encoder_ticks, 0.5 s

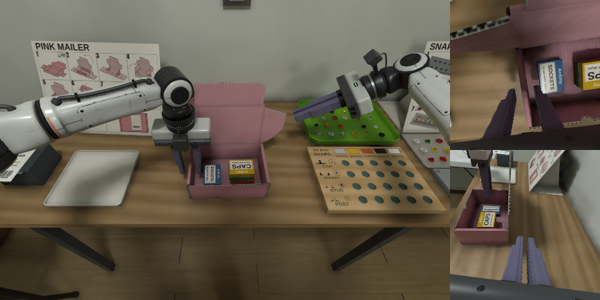R joints 65 33 -46 40 108 -86 -84, 627 -212 955, 11 81 -58, 99 -14 -1, 8. L joints 76 23 -85 83 78 -88 61, 502 98 865, -1 0 -100, 3 -100 0, 34. Torso joints 382. Base. Head 0 49. Camera 148 0 1348, 66 0 -75, 0 -100 0
2791,2419,1527,2501,3282,1068,1089,8,2917,2315,1078,2993,2937,1048,2740,34,382,0,0,2048,2049,2603

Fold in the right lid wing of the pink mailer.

2757,2387,1526,2573,3260,1127,1155,9,2910,2311,1074,2987,2926,1057,2739,0,382,0,0,2048,2048,2603
